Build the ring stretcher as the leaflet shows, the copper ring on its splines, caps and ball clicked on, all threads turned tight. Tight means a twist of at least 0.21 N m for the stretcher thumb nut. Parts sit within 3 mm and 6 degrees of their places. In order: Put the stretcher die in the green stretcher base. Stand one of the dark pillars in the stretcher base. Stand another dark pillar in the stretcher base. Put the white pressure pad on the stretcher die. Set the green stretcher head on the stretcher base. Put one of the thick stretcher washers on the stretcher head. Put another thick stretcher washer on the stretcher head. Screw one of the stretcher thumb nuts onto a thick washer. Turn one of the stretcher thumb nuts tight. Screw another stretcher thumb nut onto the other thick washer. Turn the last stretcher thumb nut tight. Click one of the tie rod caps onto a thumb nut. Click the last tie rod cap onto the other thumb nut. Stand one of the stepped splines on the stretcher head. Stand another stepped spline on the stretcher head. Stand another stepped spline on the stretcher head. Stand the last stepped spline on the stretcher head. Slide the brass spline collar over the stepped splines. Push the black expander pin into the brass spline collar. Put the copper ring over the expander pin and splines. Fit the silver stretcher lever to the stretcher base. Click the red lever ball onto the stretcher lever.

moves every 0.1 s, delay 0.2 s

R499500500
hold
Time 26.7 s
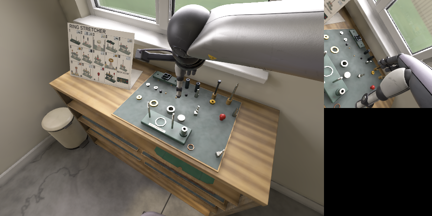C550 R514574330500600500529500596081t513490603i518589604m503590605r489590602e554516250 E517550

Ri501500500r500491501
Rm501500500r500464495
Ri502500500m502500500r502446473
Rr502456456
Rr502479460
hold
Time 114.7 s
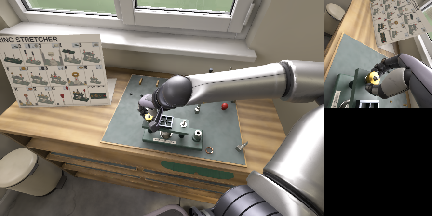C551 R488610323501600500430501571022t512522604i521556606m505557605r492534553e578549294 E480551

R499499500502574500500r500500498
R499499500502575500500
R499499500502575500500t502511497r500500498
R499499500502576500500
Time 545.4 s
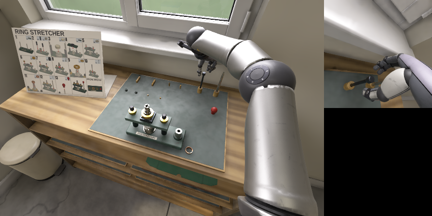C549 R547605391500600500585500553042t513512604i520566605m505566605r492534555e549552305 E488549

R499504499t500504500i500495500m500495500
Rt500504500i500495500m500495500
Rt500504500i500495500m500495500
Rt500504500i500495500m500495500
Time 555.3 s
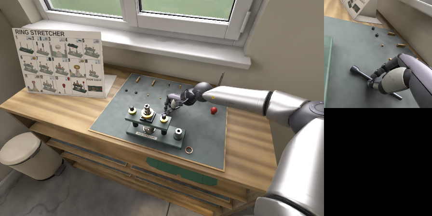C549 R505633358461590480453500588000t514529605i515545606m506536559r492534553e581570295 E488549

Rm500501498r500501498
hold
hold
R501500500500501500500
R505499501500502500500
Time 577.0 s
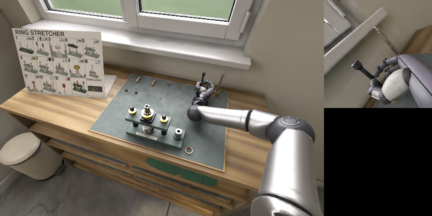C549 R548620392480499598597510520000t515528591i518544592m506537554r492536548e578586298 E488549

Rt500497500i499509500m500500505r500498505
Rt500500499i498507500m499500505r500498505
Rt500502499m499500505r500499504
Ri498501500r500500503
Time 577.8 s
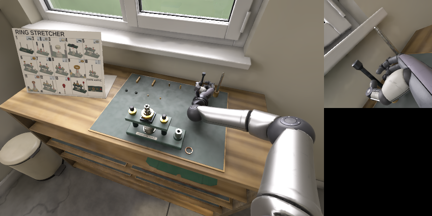C549 R548620392480499598597510520009t515524590i515555592m505537561r492534555e578586298 E488549

R500492484m500500501
R498487481
R497482482
R496476488
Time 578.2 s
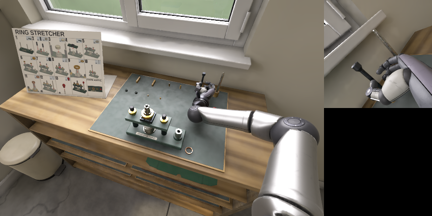C549 R548619389480499598597511520008t515525590i515555592m505536562r492534555e579586297 E488549

R497472493
R498473497499499499500
R499477499496498498500
R498482499489496497500
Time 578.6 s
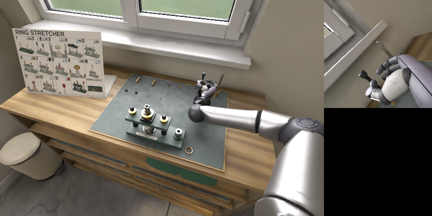C549 R547612386480499598597511520008t515525590i515555592m505536562r492534555e582583295 E488549

R497484499483494495500
R498485499476492492500
R497485499472491490500
R497484500469490489500
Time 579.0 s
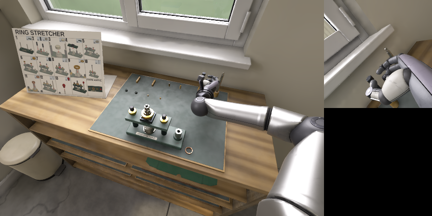C549 R547607386476512596597510523008t515525590i515555592m505536562r492534555e585579292 E488549

R495484500468489488500
R495484501468489487500
R494485501468489486500e492483505
R494486501468490485500
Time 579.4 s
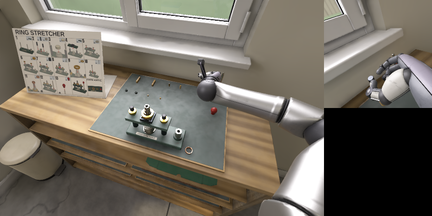C549 R546603386470545584595507530008t515525590i515555592m505536562r492534555e588573289 E488549

R493486501467490485500
R493487501467490484500
R493487501468490484500
R493488501469490483500
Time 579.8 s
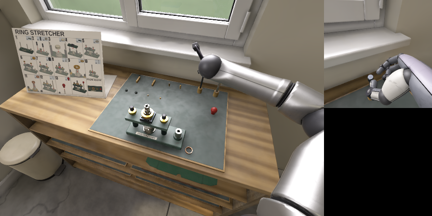C549 R545600386472575560592504538008t515525590i515555592m505536562r492534555e584567292 E488549

R493489501469491482500
R492490501471491482500
R492491501473492482500
R493494501477493485500
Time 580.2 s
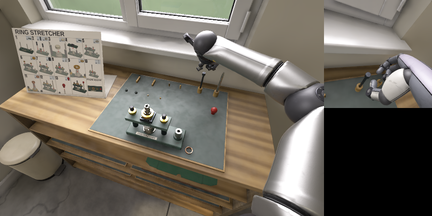C549 R543597385483595528589502546008t515525590i515555592m505536562r492534555e574560298 E488549

R495497500482495488500
R497498500489497492500
hold
hold
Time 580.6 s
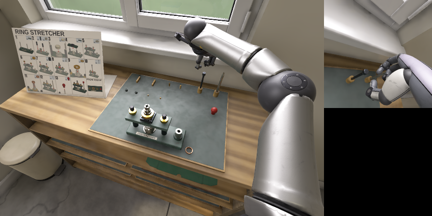C549 R542596385498600503585501552008t515525590i515555592m505536562r492534555e561557304 E488549

hold
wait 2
Rt500498504i499503505m500500504
Rt500488511i499513512m499502517
Rt500475514i501525513m499519535
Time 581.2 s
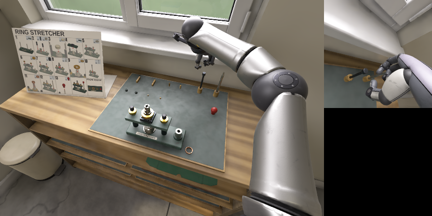C549 R542596385500600500585500553008t515525590i515555592m505536562r492534555e557557305 E488549

Rt499472510i503528507m499547538
Rt499477502i504517501m501546525
Rt498488499i504509499m501536508
Rt499493499i504504499m501517500
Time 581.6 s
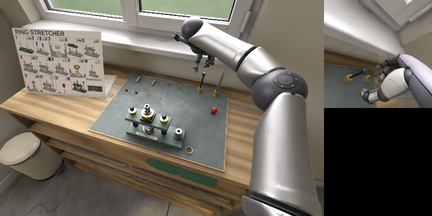C549 R542596385500600500585500553051t515503605i515580606m504553598r492534555e557557305 E488549

Rt499497499
Ri501501500
R499498499t500506501i500494501m500496499
R501490500t500514501i500488501m500488499
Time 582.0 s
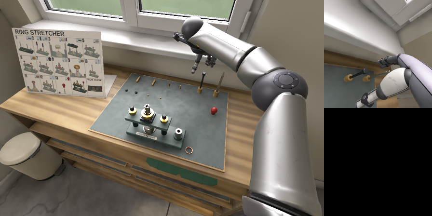C549 R542596385500600500585500553081t513489603i520589604m505589606r492534555e557557305 E488549

R504482502i500487501m500489500
R507475504t500509501i500489500m500488500
R508474505t500506501i500489500m500488501
R508481505t500512499i500490500m500488500
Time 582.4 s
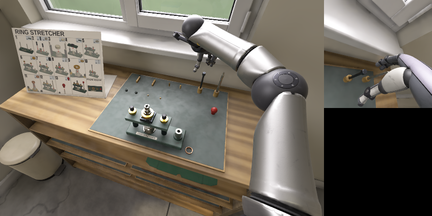C549 R543594386500600500585500553067t513499604i520578606m505580605r492534555e557557305 E488549

R505491504t500501498i500489500m500488500
R504504505t500505499i500495500
R503516506t500509500i500494500m500495500
R503527508t500501500i500498500m500499500
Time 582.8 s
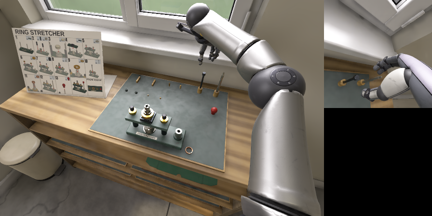C549 R545588387500600500585500553043t513510605i520565606m505566605r492534555e555555305 E488549

R503533509t500504499i500495499m500497499r500500499
R502533507t500505500i500498500m500497500r500500501
R501528505t500505499i500497499m500498499r499500500
R500519502t500502500i500501500m500499500r500500501
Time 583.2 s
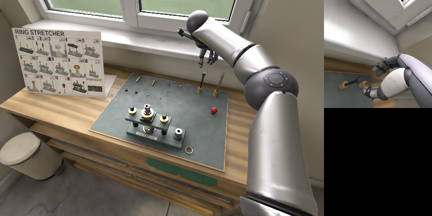C549 R546595390500600500585500553035t513513605i520560606m505561605r492534555e554558306 E488549

Rt500502500i500499500m500499500
Rt500506499i500498500m500497500r500500498
Rt500502500i500499500m501500500r500500499
Ri500501500r500500501
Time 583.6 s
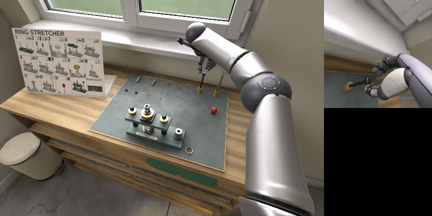C549 R547602391500600500585500553028t513518604i520559605m505559605r492534556e554561307 E488549

Rr500500501
R500500498t500503500i500496500m500496500
R501505498t500504500
R502511497t500504500
R501514497t500504500i500495500m500496500
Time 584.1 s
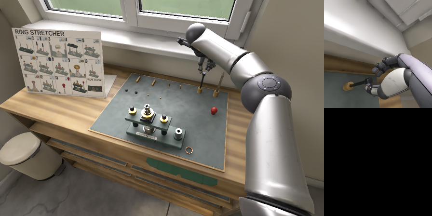C549 R547603391500600500585500553025t513521604i520558605m506558605r492534556e554561307 E488549

R500513498m500496500
Rt499504500i500495500m500496500
Rt499504500i500495500m500496500
Rt500504500i500497500m500496500
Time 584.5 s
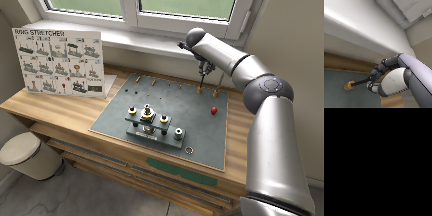C549 R547606391500600500585500553014t513526604i520551605m506552605r491534555e556563307 E488549

Rt500501500i500499500m499500500
Rt501505498i499498499m500499499r500500499
Rt501510497i499496498m500497498r500500497
Rt501510497i499495498m500496498
Ri499494498m500495498
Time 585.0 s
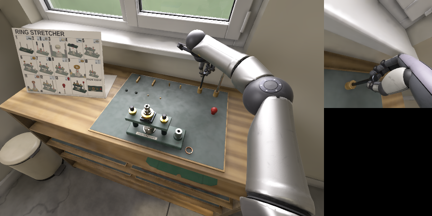C549 R547607391500600500585500553010t513527605i520549606m505550605r491534555e556563307 E488549

Rr500500498
Rr500500498
R499497499r500500498
R499495499
R499492499r500500498
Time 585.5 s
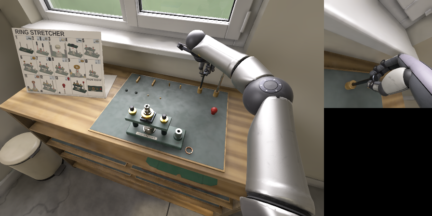C549 R547607391500600500585500553008t513528604i520548605m506549605r492534551e556563307 E488549

R499489498
R500488498
R500488499r500501498
R500491499
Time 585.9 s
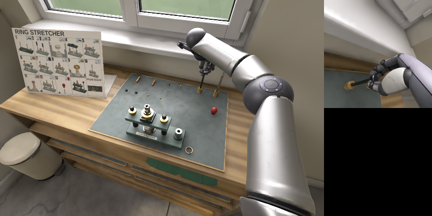C549 R547606391500600500585500553008t513528604i520548605m506549605r492534549e556563307 E488549

R499494499
hold
Rr500501499
R499498499
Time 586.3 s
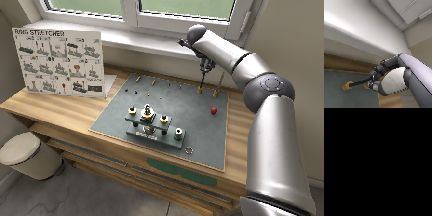C549 R548603391500600500585500553008t513528604i520548605m506549605r491535548e555562307 E488549

hold
hold
hold
hold
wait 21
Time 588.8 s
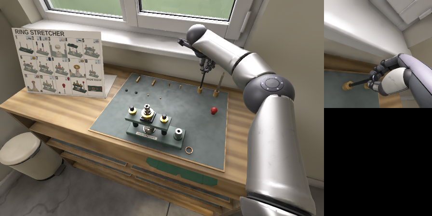C549 R548603391500600500585500553008t513528604i520548605m506549605r491536547e555561307 E488549

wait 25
R499497499
R499489499
R499480498
R497476497
R495477494500499500500
R488480488500498500500
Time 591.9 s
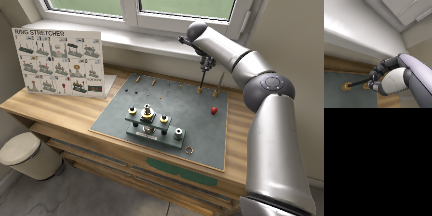C549 R547600391500600500585500553008t513528604i520548605m506549605r491536547e555561307 E488549

R481481480500497500500
R472480471500496500500e515488491
R465477465500494500500
R461476461500494500500
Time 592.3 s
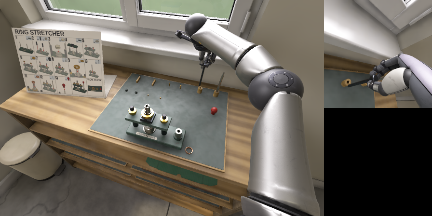C549 R544594387500600500584500555008t513528604i520548605m506549605r491536547e556557305 E488549

R459476459500493500500
R458476458500493500500
R458476458500493500500
R457476458499493500500e495477490
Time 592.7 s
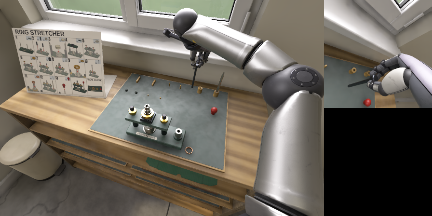C549 R532587376500600501580500560008t513528604i520548605m506549605r491536547e560553302 E488549

R457477458499493500500e490471487
R457477457499493500500e487466484
R458478457499493500500e485466482
R458478457500493500500e482465480
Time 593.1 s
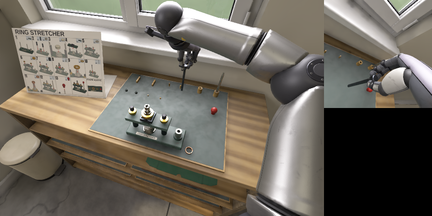C549 R518580363500600500575500566008t513528604i520548605m506549605r491536547e559546299 E488549

R458478458500493500500e480469481
R458478458500494500500e477469479
R458478458499494500500e477473481
R459480459499494500500
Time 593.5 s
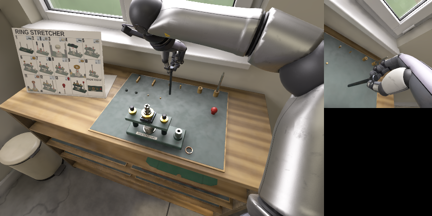C549 R505573350500600501569500572008t513528604i520548605m506549605r491536547e554535293 E488549

R460481461499493500500
R466485467500494500500
R473489473500495500500
R483493483
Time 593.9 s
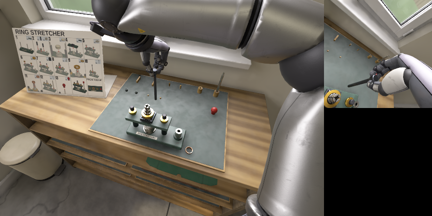C549 R493567338500600500564500577008t513528604i520548605m506549605r491536547e547528288 E488549

hold
R496499496
hold
hold
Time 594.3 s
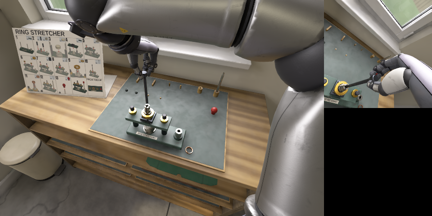C549 R487565333500600500562500579008t513528604i520548605m506549605r491536547e543526287 E488549

R499499499
hold
R499500500t501510497i499496499m499497499
R499502500500500499500
R499505500
R499508499
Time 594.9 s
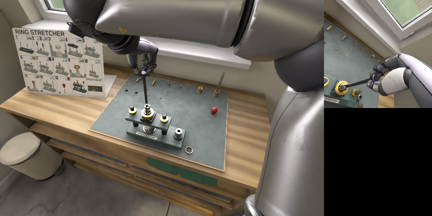C549 R487565332500600500562500579008t513529604i520549605m505550605r491536547e543526287 E488549

R499509499
R499509499i499494498
hold
hold
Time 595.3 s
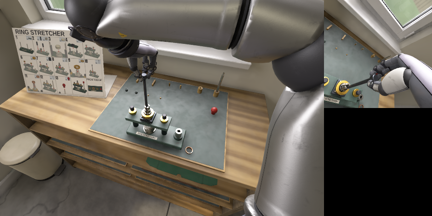C549 R487568332501600500562500579008t513529604i520549606m505550605r491536547e543526287 E488549

hold
R500502500
hold
hold
R499498500
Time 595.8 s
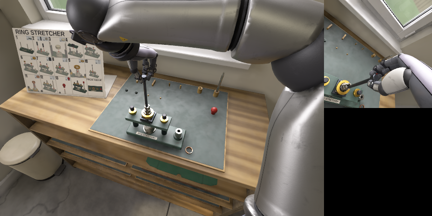C549 R487568333501600500562499579007t513529604i521549606m505550605r491536547e543526287 E488549

R499495500
R499494500
R499495499
hold
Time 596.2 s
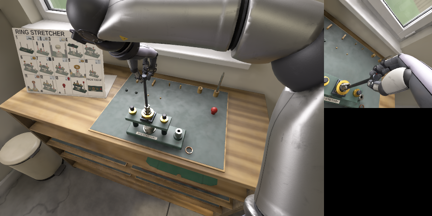C549 R487568333501600500562500579007t513529604i521549606m505550605r491536547e543526287 E488549

hold
hold
R499499499501500499500
R499499499502500499500
R499500498503500499500t501508498i498494498m500496499
